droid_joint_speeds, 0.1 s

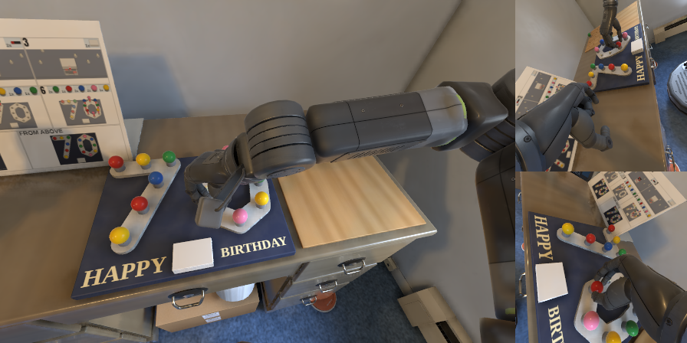R joints 122 37 -96 126 73 -60 52, 454 -18 62, 0 0 -100, 71 70 0, 20, tips 16 29 125, 25 63 126, 6 64 126, -10 43 56, -22 42 51. L joints 99 82 -55 108 118 -85 -31, 440 343 153, 0 0 -100, -47 88 0, 32, tips 16 -15 108, 16 -79 109, 6 -44 74, -10 -40 66, -21 -39 59. Torso joints 110. Base. Head -15 33. Camera 223 -21 411, 62 -22 -75, -25 -97 8

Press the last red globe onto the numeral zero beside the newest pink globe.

[0.00, -0.01, 0.00, -0.01, 0.00, 0.00, 0.00, 0.76, -0.001, -0.013, -0.008, 0.002, 0.012, -0.008, 0.000, 0.013, -0.004, 0.000, 0.000, 0.000, 0.000, 0.000, 0.000, 0.00, 0.00, 0.00, -0.01, 0.00, 0.00, -0.01, 0.67, 0.000, 0.000, 0.000, 0.000, 0.000, 0.000, 0.000, 0.000, 0.000, 0.000, 0.000, 0.000, 0.000, 0.000, 0.000, -0.001, 0.000, 0.000, 0.00, 0.00, 0.00]
